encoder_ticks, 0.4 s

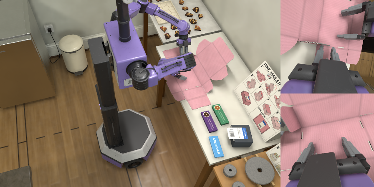R joints 92 -6 41 101 -123 -82 161, 459 24 21, 73 1 -68, 2 -100 0, 94. L joints 72 47 87 87 -54 -69 -39, 516 148 72, -7 -49 -87, -100 -1 8, 26. Torso joints 831. Base. Camera -202 -1156 1626, 16 56 -82, 96 -29 -1
3098,1974,2518,3193,652,1113,3884,94,2864,2587,3035,3039,1429,1261,1603,26,831,0,0,2048

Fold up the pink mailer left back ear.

3175,2062,2552,3236,754,1287,3684,94,2892,2724,2995,3229,1233,1347,1715,0,831,0,0,2048
